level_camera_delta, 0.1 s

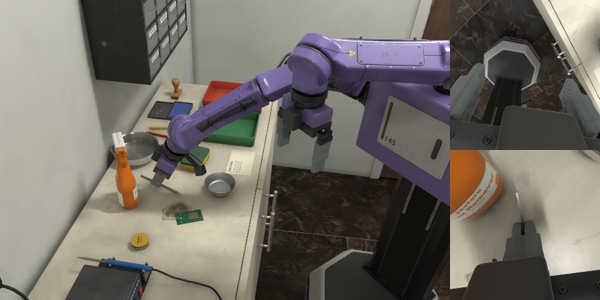R -185 815 917, -44 89 10, 24 0 97, 3. L 161 542 703, 0 100 0, -57 0 82, 94. Camera 854, 1 61 79, 100 -1 0

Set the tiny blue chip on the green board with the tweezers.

R507491498496516496501 L500500500
